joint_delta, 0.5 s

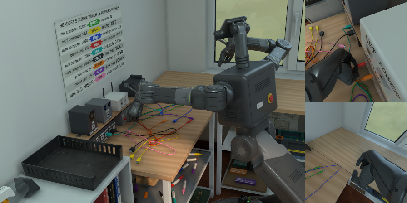R joints 135 81 -97 141 -108 102 -61, 398 -337 267, 35 21 -91, 52 -86 0, 6, tips 17 32 107, 18 62 108, 7 43 74, -10 40 66, -21 39 60. L joints 94 15 -102 59 -112 91 -11, 661 178 28, 44 -9 -89, 36 -89 27, 0, tips 16 -40 107, 19 -54 110, 7 -45 64, -10 -42 58, -21 -41 52. Torso joints 191. Base. Camera -742 1426 907, 64 -66 -38, -73 -68 -6

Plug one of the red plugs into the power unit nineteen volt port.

R499499499499499499501501t500499500i500500500m500500500r500500500l500500500 L500496496486485489507500t507472476i507527474m500500499r500500499l500500499 B500500500
